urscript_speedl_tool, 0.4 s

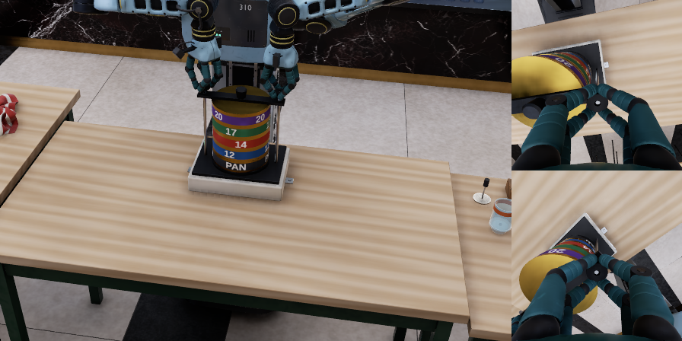R -112 860 1584, 0 100 0, -66 0 75, 1, tips 19 -7 130, 19 11 130, -19 6 131, -19 -6 130. L 85 860 1554, 0 100 0, 95 0 -32, 0, tips 19 8 130, 19 -6 130, -19 -8 130, -19 10 130. Base. Camera 1145, 2 58 81, 100 -3 0

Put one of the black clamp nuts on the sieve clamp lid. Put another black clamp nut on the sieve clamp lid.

speedl(in_tool([0.002, 0.000, 0.014, 0.00, 0.00, 0.00]), a=5) # right
rq_move(255) # right
set_thumb([0.000, 0.000, 0.000]) # right
set_index([0.000, 0.000, 0.000]) # right
set_middle([0.000, 0.000, 0.000]) # right
set_ring([0.000, 0.000, 0.000]) # right
speedl(in_tool([0.000, 0.000, 0.015, 0.00, 0.00, 0.00]), a=5) # left
rq_move(255) # left
set_thumb([0.000, 0.000, 0.000]) # left
set_index([0.000, 0.000, 0.000]) # left
set_middle([0.000, 0.000, 0.000]) # left
set_ring([0.000, 0.000, 0.000]) # left
set_base([0.000, 0.000, 0.000])
